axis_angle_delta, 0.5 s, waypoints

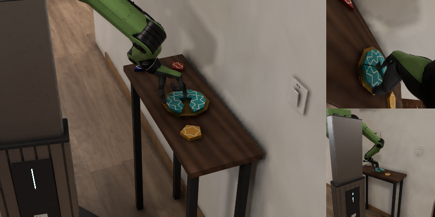R 101 -534 43, -45 -12 -88, 19 -98 4, 45, tips 15 5 125, 15 88 125, 6 44 71, -10 40 64. Base. Camera -1524 -173 1209, 79 -15 -59, -19 -98 0

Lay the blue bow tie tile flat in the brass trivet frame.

position: 13.4 0.7 1.3; rotation: -0.20 -0.31 -0.93 35.0; gripper: 7.1; thumb: 0.0 -1.7 -0.2; index: 0.1 1.8 -0.1; middle: 0.0 0.0 0.3; ring: 0.0 0.0 0.2
base: 0.0 0.0 0.0
